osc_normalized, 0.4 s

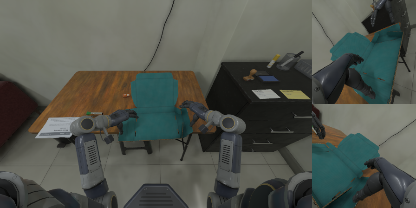R 486 -170 127, 29 29 -91, 83 39 39, 96, tips 15 -12 123, 21 106 124, 4 106 125, -13 107 121, -28 105 102. L 442 147 101, 19 -20 -96, -72 64 -27, 96, tips 15 13 123, 21 -105 124, 4 -106 125, -13 -107 121, -28 -105 102. Base. Head 0 48. Camera 111 0 638, 67 0 -74, 0 -100 0

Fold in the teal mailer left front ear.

[0.015, 0.209, -0.094, -0.156, 0.065, 0.423, -1.00, 0.000, 0.000, 0.000, 0.000, 0.000, 0.000, 0.000, 0.000, 0.000, 0.000, 0.000, 0.000, 0.000, 0.000, 0.000, -0.153, 0.109, -0.017, -0.134, -0.094, 0.426, -1.00, 0.000, 0.000, 0.000, 0.000, 0.000, 0.000, 0.000, 0.000, 0.000, 0.000, 0.000, 0.000, 0.000, 0.000, 0.000, 0.000, 0.000, 0.000, 0.000, 0.000]
